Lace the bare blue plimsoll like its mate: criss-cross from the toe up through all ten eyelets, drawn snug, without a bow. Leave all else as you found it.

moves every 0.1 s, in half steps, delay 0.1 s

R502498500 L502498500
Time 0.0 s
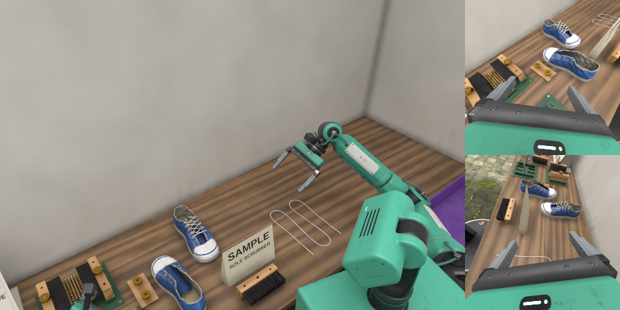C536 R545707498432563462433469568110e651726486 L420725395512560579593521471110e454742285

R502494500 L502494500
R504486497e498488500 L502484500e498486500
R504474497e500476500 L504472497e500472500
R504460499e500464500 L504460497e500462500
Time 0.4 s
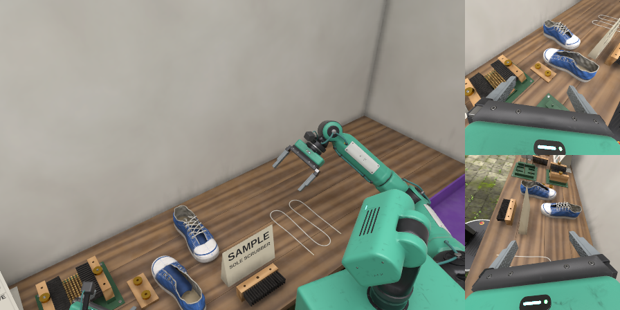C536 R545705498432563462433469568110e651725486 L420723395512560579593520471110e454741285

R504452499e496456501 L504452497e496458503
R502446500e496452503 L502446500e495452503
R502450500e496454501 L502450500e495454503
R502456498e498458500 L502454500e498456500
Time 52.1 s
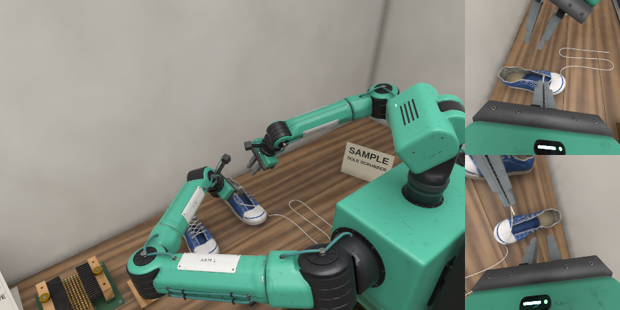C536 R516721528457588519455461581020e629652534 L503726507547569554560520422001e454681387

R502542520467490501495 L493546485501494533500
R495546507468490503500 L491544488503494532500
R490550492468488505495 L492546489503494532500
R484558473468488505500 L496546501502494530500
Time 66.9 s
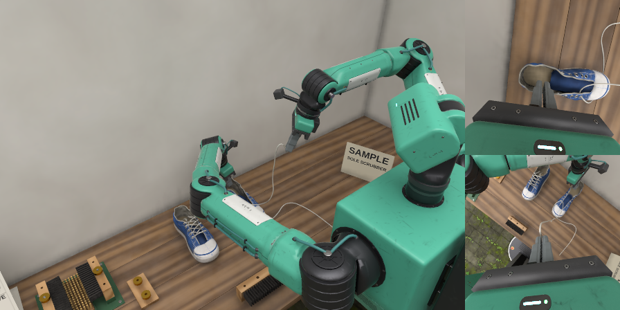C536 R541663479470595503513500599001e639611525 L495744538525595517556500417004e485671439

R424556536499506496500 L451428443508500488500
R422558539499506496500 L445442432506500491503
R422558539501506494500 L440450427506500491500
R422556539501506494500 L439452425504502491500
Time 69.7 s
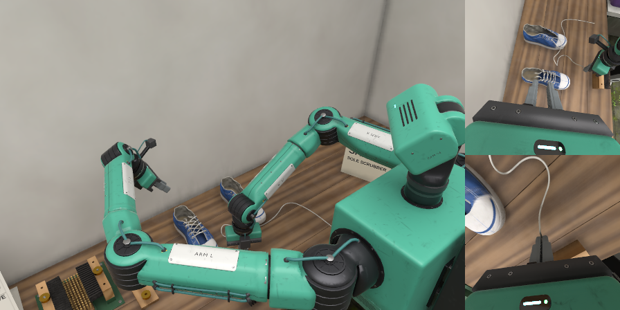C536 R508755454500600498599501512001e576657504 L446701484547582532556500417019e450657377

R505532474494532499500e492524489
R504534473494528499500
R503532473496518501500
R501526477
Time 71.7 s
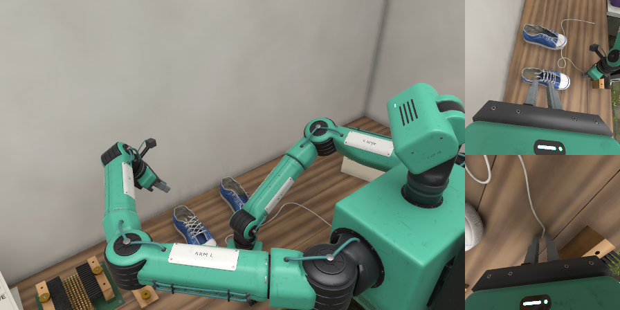C536 R509765446499600493599500488015e573665501 L446702484547582532557500418019e450657377

R517430523505490503500 L574512503490478502500
R533428548507482505500 L593516503487474505504
R543440571509474506500 L601518504485472505500
R550456586510470508500 L603520505484470503505e502480508
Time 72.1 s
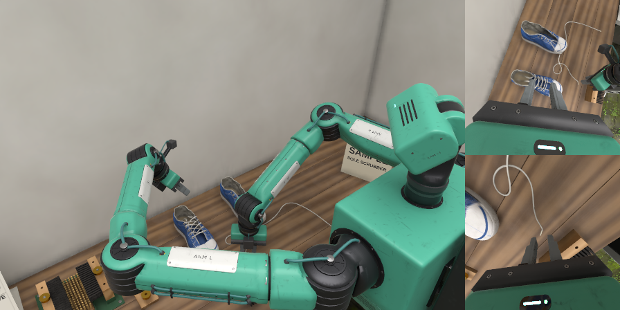C536 R513750454497600497600503497022e578654506 L463705484539586532570495429031e449656373

R554464591512468510500 L601522504484470503500
R554464591512466510500e574456550 L601520504484470503504
R554464591512466508500e577458545 L600518502484472503500
R554466591512468508503e582462542 L600520500482472504505
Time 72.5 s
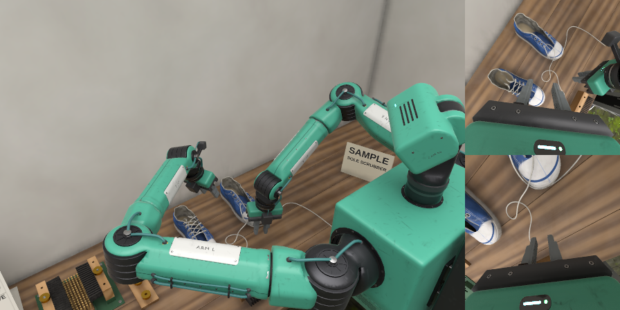C536 R524742474489599504597509523022e594643518 L485710485530591530584490447040e450651376

R554466591512468510500 L600520502482470504500
R554464591512466510500 L601520504484470503505
R553464589512466508500 L601518504484470503500
R553464589512468508500e597474525 L602520499484470503504
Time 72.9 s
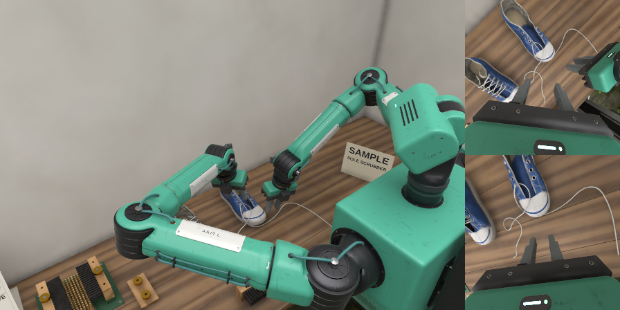C536 R536735494481598509587513548025e614635527 L507715485521595524594487468050e453647388

R551464589514468509500e600478520 L602520499484470503500
R553464589514468509500e603484515 L600520500484470503505
R553464589512466508500e606490511 L600518502484470503500
R553462589512466508503e610500508 L602518501484470503504
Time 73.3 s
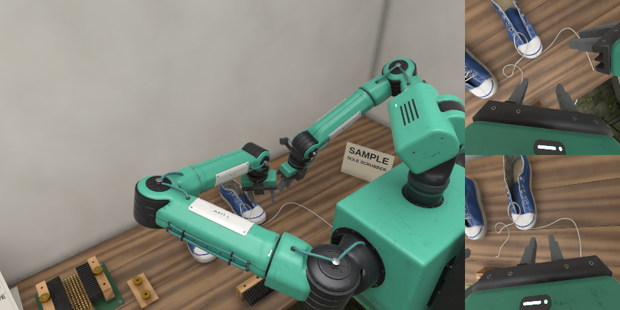C536 R547727513471595512571513569025e637630532 L528720485514598516599488492059e460643406

R551462587512466510500e614528507 L602520499484470503500
R553464587512468510500e611534501 L600522500484472503504
R553464587512468510500e603524493 L598528500486474503500
R550462586514466509500e587518488 L596534498486476503500
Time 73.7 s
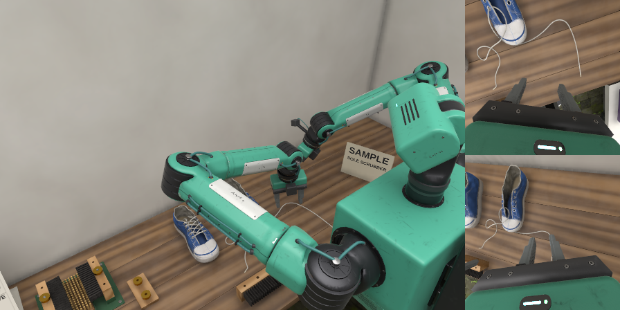C536 R559719533461592511551511585028e663633533 L551725486508599507598491515067e473642426

R550464584514466507500e577520486 L589544498488478502500
R550464584512466508500e568520484 L585554499492482502500
R550464584512466508500 L580562500494486501500
R549464580514468507500 L577566498494488501500
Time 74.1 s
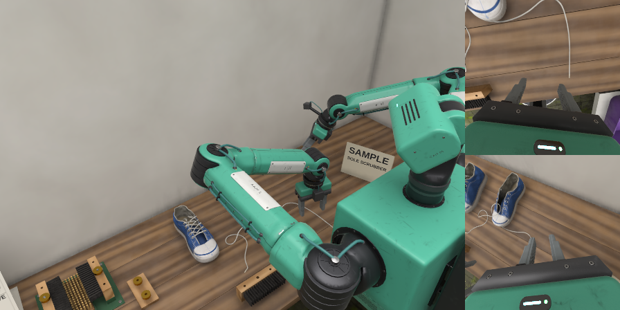C536 R570712552453588508527506596028e682637529 L571736485505600499595495530067e489647442

R540470565512474508500 L575566499494488501500
R528478545507482505500 L575568499494488501500
R513488522505490503500 L575568499494488501500
R503494504 L571564499496490501500
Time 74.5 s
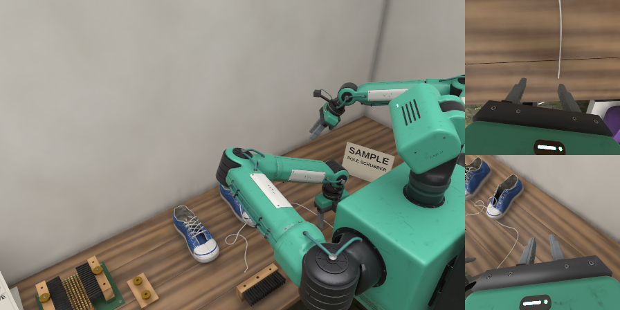C536 R578706566447585505510500600028e691642527 L588751486504600495592498539067e504658452

L557550498496492501500
L540534498498494500500
L520516498500496500500
hold
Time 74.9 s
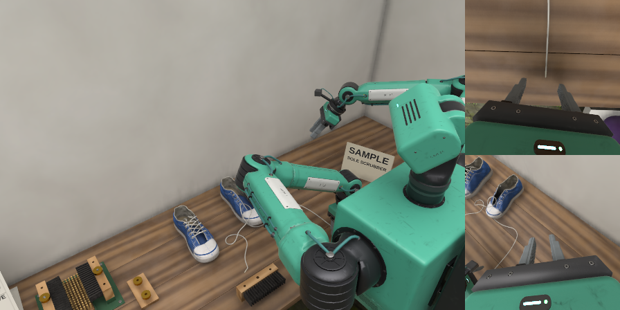C536 R578706566447584505509499600028e692643526 L599761486504600492590500544067e517668457

hold
hold
L500498498
hold
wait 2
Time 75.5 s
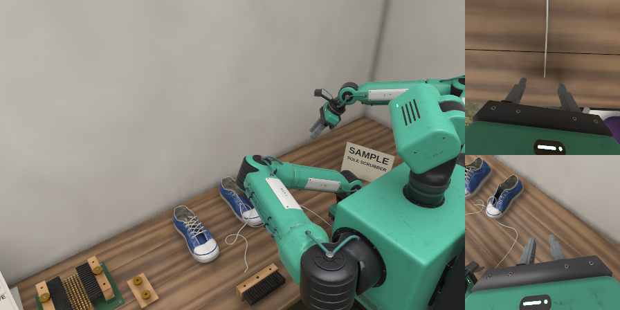C536 R578706566447584505509499600028e692643526 L599761486504600492589500545067e518668458

hold
R497496495 L497500496
L495500497
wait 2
R499498496
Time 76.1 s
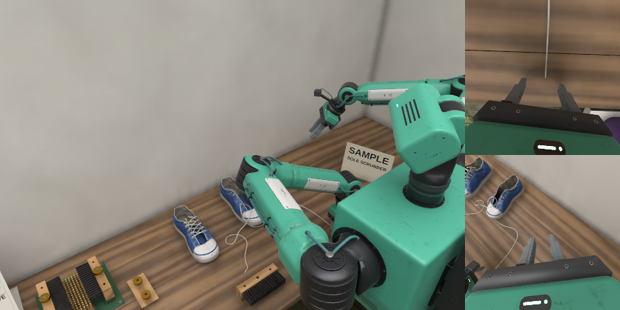C536 R577706565447584505509499600028e691643527 L599761486504600492589500545067e517668457

L502498498500500500483
L500502500
L500506500500500500477
R500498498 L500508500
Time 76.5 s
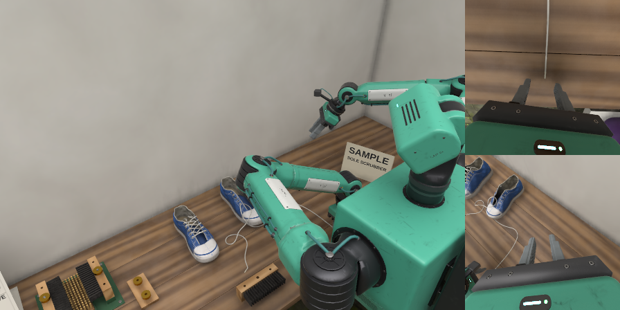C536 R577706565447584505509499600028e691643527 L599762486504600492589500545040e517668458

L500508502500500500482
L500508502
L500508502
hold
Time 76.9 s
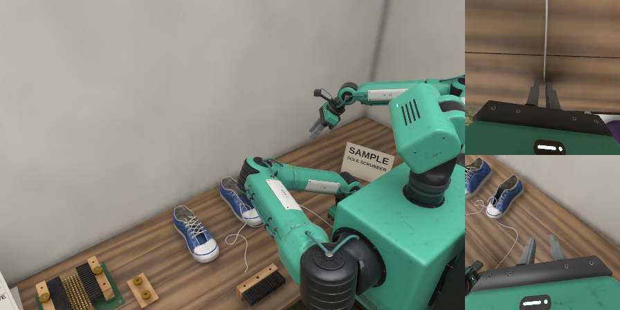C536 R577706565447584505509499600028e691643527 L599764487504600492589500545014e518670458

L500500498
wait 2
L500500498
L500504498
L500508498
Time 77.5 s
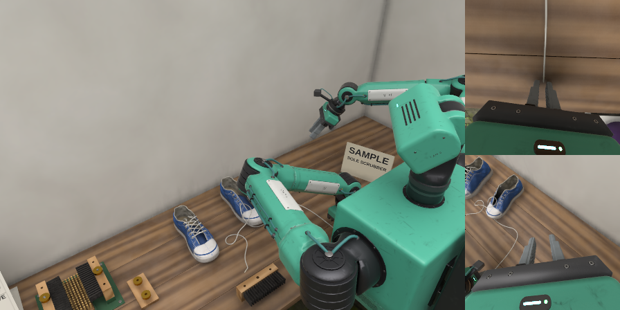C536 R577706565447584505509499600028e691643527 L599765487504600492589500545014e519671458

L500510498
L502510498
L500498498
hold
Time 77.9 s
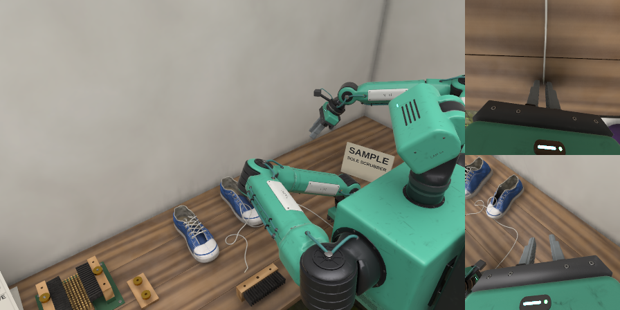C536 R577706565447584505509499600028e691643527 L599766487504600492589500545013e519672458

hold
hold
hold
hold
L501498496500500500486
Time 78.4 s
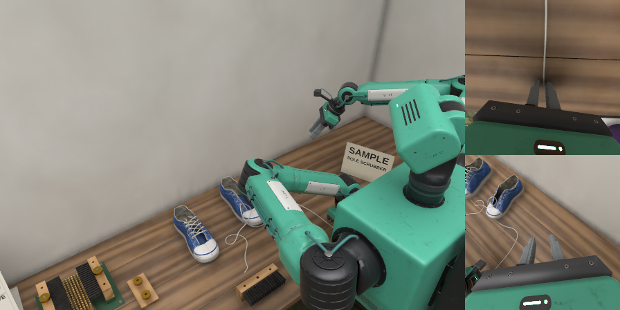C536 R577706565447584505509499600028e691643527 L599766487504600492589500545014e519672458

hold
hold
hold
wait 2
L499474496
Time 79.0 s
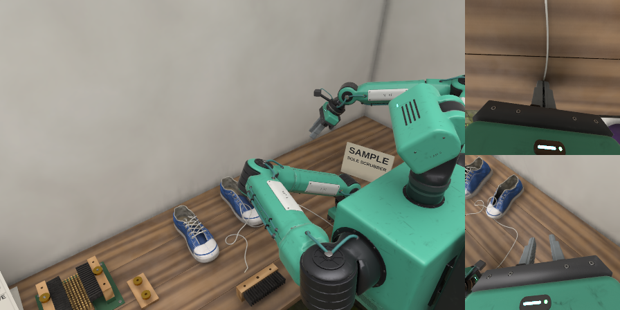C536 R577706565447584505509499600028e691643527 L599766487504600492589500545002e519672458

L495448495502502502500
L482426483503508504500
L469410470504514507500
L460406463504518509500
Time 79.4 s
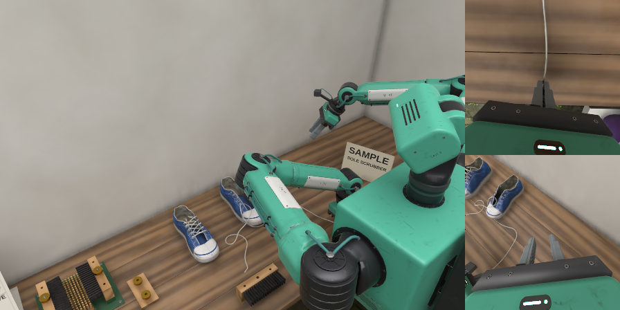C536 R577706565447584505509499600028e691643527 L597756486502600493591501542002e516664457

L457406462504520509500
L457406460504520509500
L457408460504520511500
L457406460504520511500
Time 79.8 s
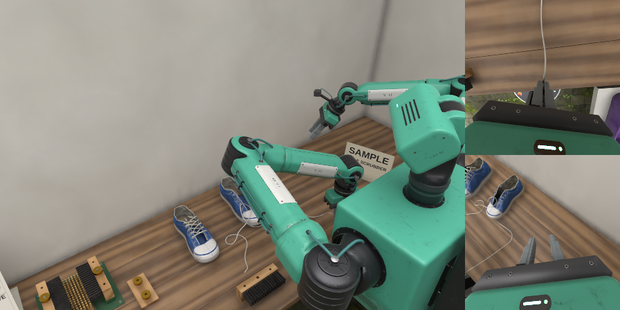C536 R577706565447584505509499600028e691643527 L588736478495600497595505529002e507648453

L457406460504520511500
L457406460504520511500
L455406460504520509500
L457408460504520509500e467432452
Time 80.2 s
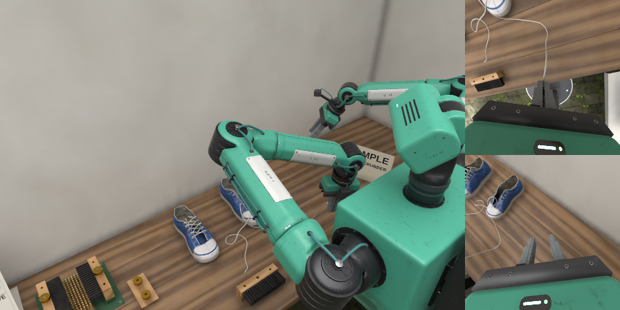C536 R577706565447584505509499600028e691643527 L579715470487599503598513515002e500632446

L457408460504520511500
L457408462504520511500
R501494494 L457406462504520509500
R503480483498494502500 L457408460504520509500
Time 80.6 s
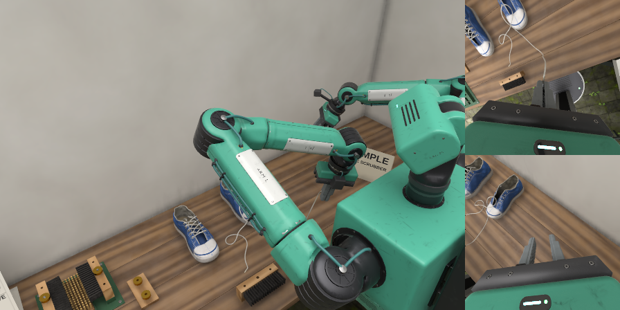C536 R577706565447584505509499600028e691643527 L569695462480598510598520500002e493617434

R504460469499488506500 L457406460504520511500
R506436452498484511500 L459408460504520511500
R510420439497480513500 L460408463506520511500
R510414432495476515500 L462408475506524511500e474466432
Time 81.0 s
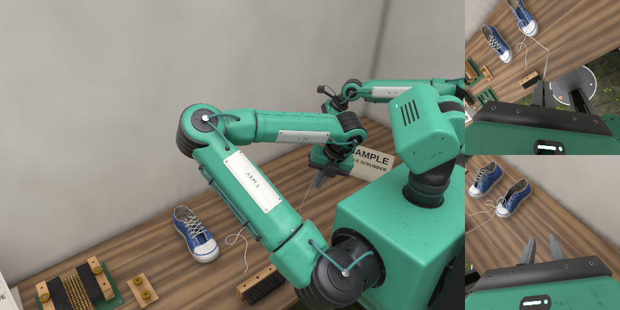C536 R578699559443582500502501600028e696643524 L560675454475595517595527486002e485607420

R510414430495474515503 L468414492507526513500
R508416429495474515500 L483434524507528515500
R505416425495474515500e516494488 L497456554508530517500
R501420424495474515500e514488489 L512476579508530517500
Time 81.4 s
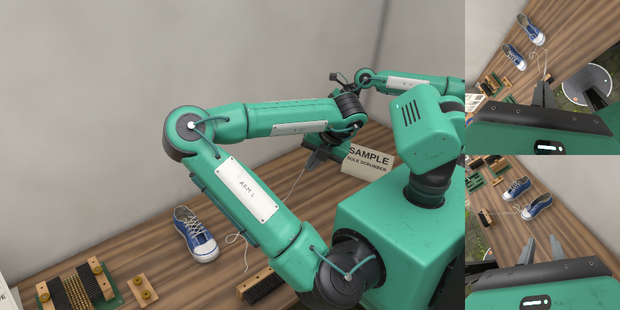C536 R580680545435575487483503598031e703644520 L553657454471592527588537469002e481600409

R495422419495474515505 L523490593509530514500
R490428414495472515500 L527498601509530514500
R486432411495470517505 L528498605511532514500
R481438408495470517500 L530498604511532514500
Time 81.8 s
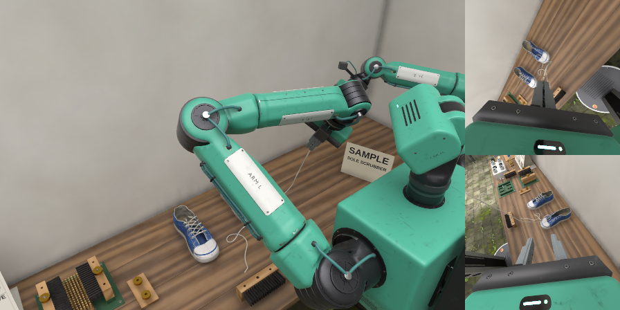C536 R580663528431566471463503593036e706642518 L557654474468586539574549453002e488601418

R477444411495472515500 L529500598509530514500e538508543
R481456426495478513500 L523500581509524512500
R487468448496486511500 L518500556508516509500
R494482471497492507500 L510500527505510503500
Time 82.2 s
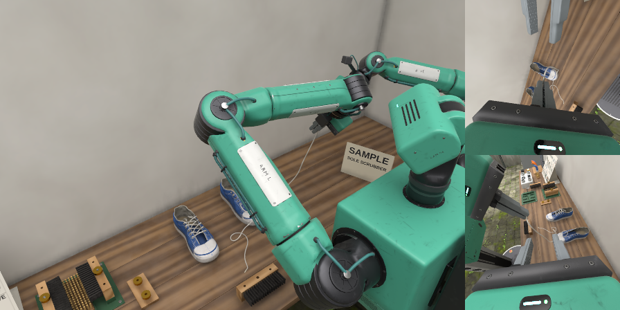C536 R576652510431557455445501584041e703640520 L563654495469580551556559442002e496603428

R498494488500496502503
L499498496
hold
hold
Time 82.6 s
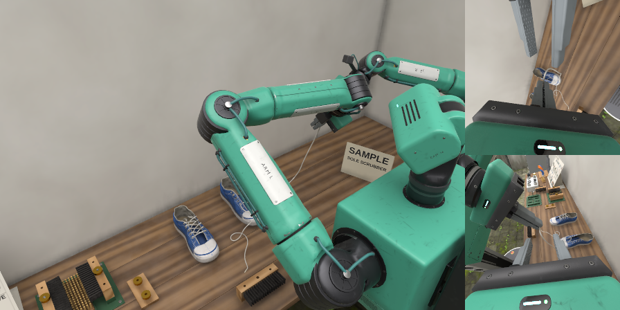C536 R575650507432555452442500582044e702640520 L565654499470579554553561441002e497604429

hold
hold
hold
R489504486500500500494
R481512475500500500489
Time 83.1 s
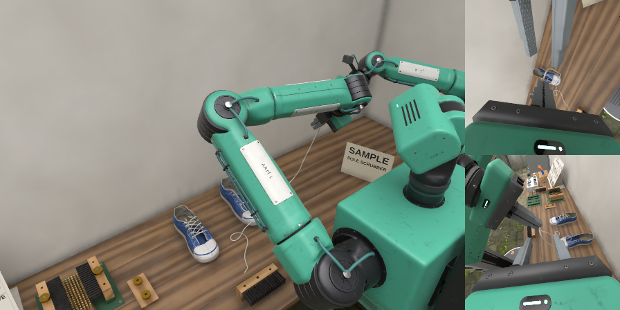C536 R575650507432555452442500582044e702640520 L565654499470579554553561441002e497604429

R476516474
R479514476
R488506484
hold
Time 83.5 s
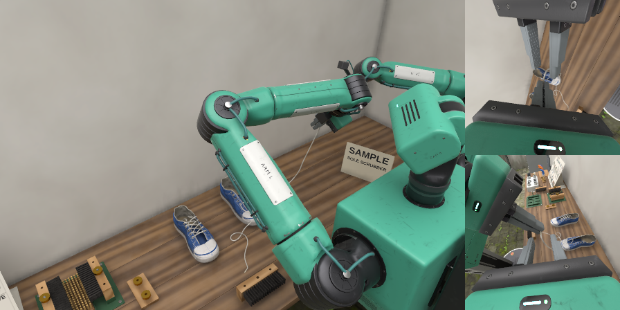C536 R570653502432555452442500582033e699640522 L565654499470579554553561441002e497604429

hold
R499498496500500500466
hold
hold
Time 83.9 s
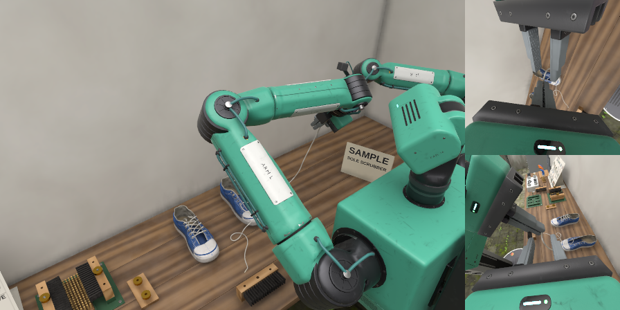C536 R570653502431555452442500582028e699640522 L565654499470579554553561441002e498604429

hold
hold
hold
hold
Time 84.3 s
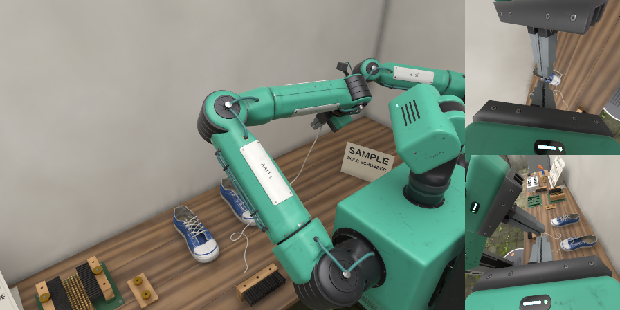C536 R570653502432555452442500582001e699640522 L565654499470579554553561441002e497604429

L497498495500500500513
L492498491500500500520
L485496487
L480496484
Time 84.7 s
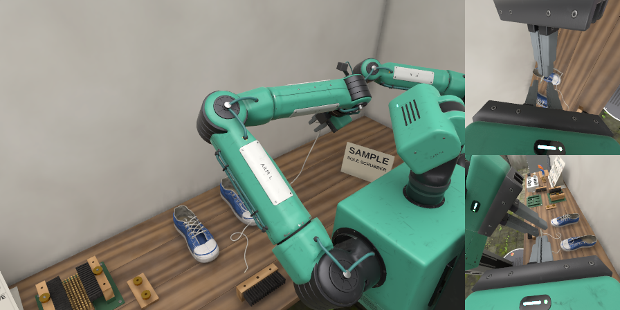C536 R570653502432555452442500582001e699640522 L564654499470579554553561441022e497604429

hold
hold
hold
hold
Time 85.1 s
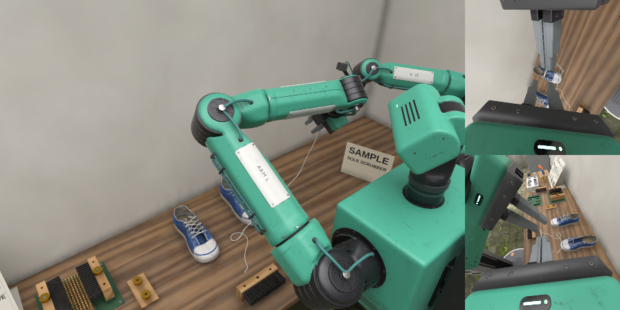C536 R570653502432555452442500582001e699640522 L562654497470579554553561441022e494604427

hold
L497498495
hold
hold
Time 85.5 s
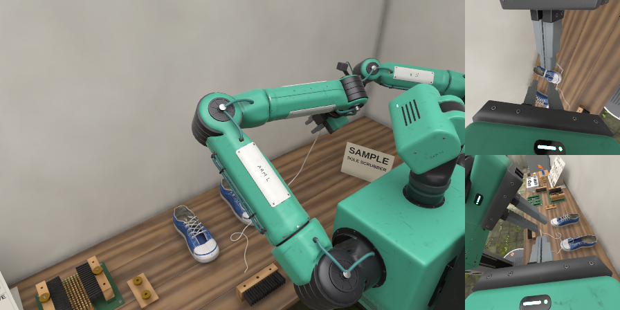C536 R570653502432555452442500582001e699640522 L562654497470579554553561441022e494604427

hold
hold
hold
hold
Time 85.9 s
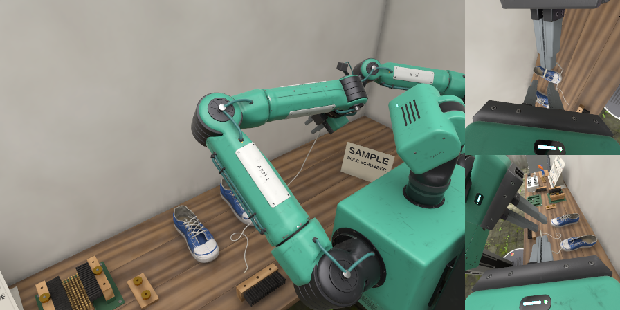C536 R570653502432555452442500582001e699640522 L562654497470579554553561441022e494604427

hold
hold
hold
hold
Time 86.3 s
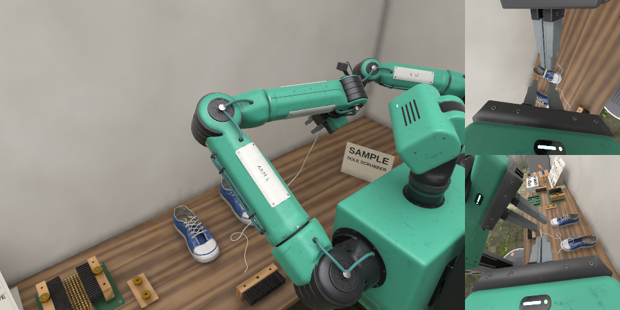C536 R570653502432555452442500582001e699640522 L562654497470579554553561441022e494604427

R499524506504502499500e502502500 L484512499499502496500
R499552516509502496500e504508501 L466528503498502492500
R499576527513502495500e502514502 L445546509498504490500
R499596535515504495500e502518502 L431558512495506487500
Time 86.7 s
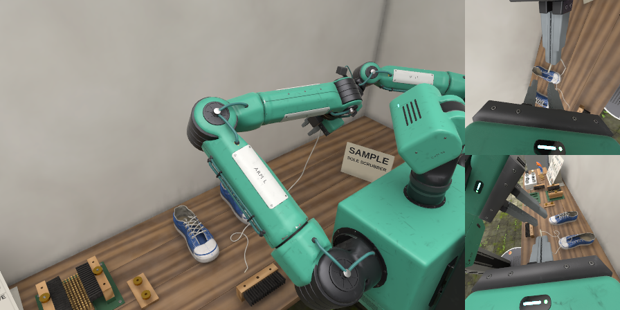C536 R570659504432557454443498582001e699641522 L558657497472580553554559440022e490607426

R501604536517504494500e502518502 L427562511495506485500
R503604536519504494500 L429560511495504485500
R504602538519504494500 L428562509495504487500
R502604538519504494500 L427564511497506486500
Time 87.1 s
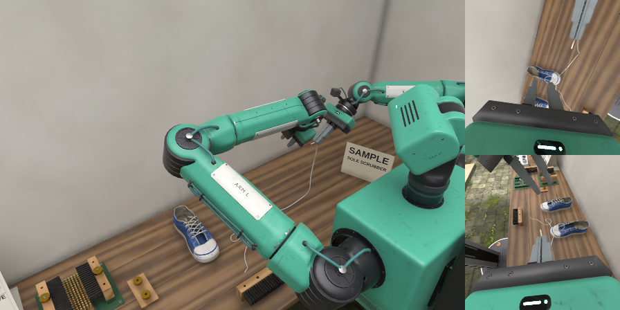C536 R570681512433565463445490583001e700645522 L543671501483584551558550436022e476621419

R498606537519506494500 L425564512497506484500e448562458
R491606535519506494500 L425564512495506485500
R478600531521504494500 L427562511495506485500
R465598526523504493500e435500530 L427562511495506485500
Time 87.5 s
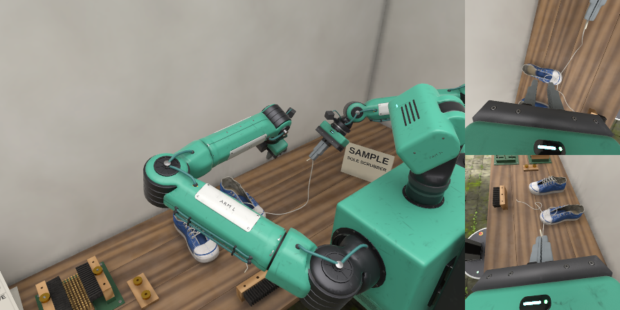C536 R570705521435572475447481583001e697649525 L527685504495588548560541431022e464634410

R444590518523506493500 L427562511495506485500
R429578511523506493500 L429566511497506484497
R417568503523506493500 L438572515496506482500
R409558496523506495500 L451576520494506481497
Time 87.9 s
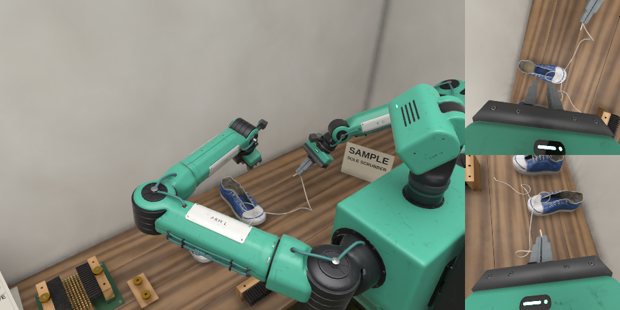C536 R558726526438578489448470580001e679648532 L511700507508589544561531427019e458648403

R405552493522506496500 L469582527494506479500
R405550493521506494500 L486588530496508478494
R413546496521506494500 L503590532496508478500e516566529
R423540496520506496500 L513590534496508478500e524568538
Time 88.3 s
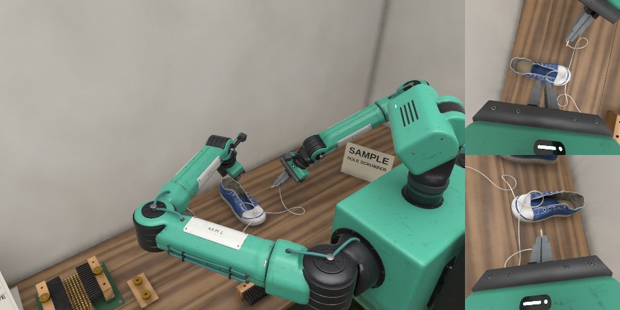C536 R538739525442581504449460576001e653652537 L503718513524589539560518422009e458662404

R440534498516506497500 L517588533496508478500e529568539
R457526499514504497500 L517584531496508478491
R478512501 L515566525496506482500
L512544516498502488500
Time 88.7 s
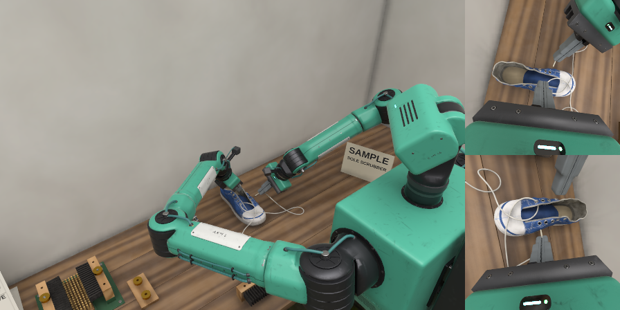C536 R524747525445582516450452572001e635659536 L506738521541585533557504418000e464677412

L508520507
L502504500502500500500
hold
L500498498
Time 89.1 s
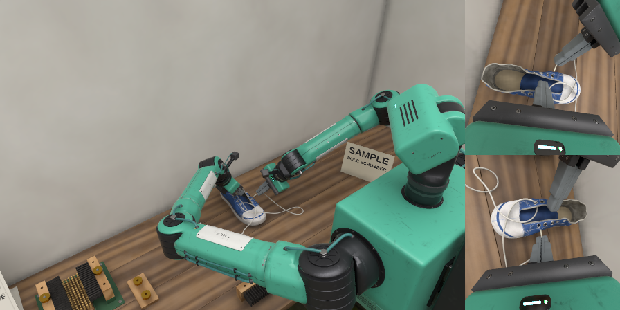C536 R524747525445582517450451572001e635660536 L508745523546583532556500417000e466682415

hold
R502498498
hold
hold
hold
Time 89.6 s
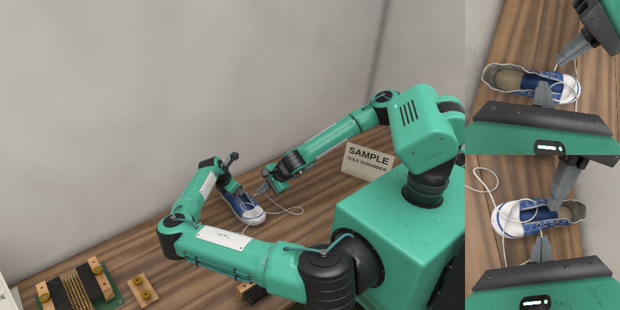C536 R524747525445582517450451572001e635660536 L508745523546583532556500417000e466682415

R504500499 L502496500
hold
hold
hold
R502482500489500498500 L497474495503502495500
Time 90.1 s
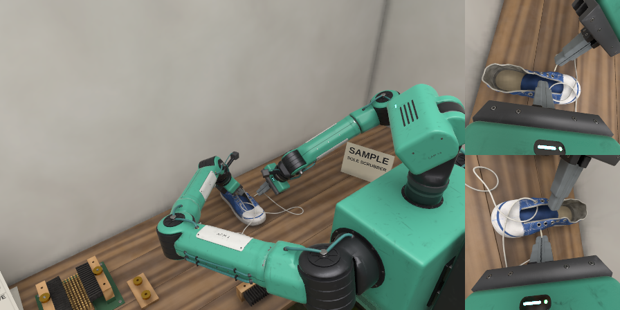C536 R524748525445582517450451572001e635660536 L508744524546583532556500417000e466682415

R506466501479498496500e504458499 L496450491508502488510
R507454503473498496500e510452500 L506438491514502479500
R507450503471498496500e512466500 L521442494519502474510
R507450505469498496500e521486502 L533450499521502471500
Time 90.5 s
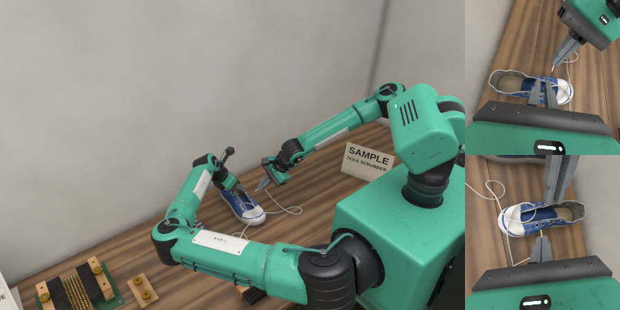C536 R525740526447585503448465578001e637653536 L508734522556574537555500417018e464682411

R509448504467498497500 L544458503522502469508
R511450502469498496500 L546466503521500471500
R509450502469498496500 L539472502517500474500
R506454499471498496500 L522482499509500484500
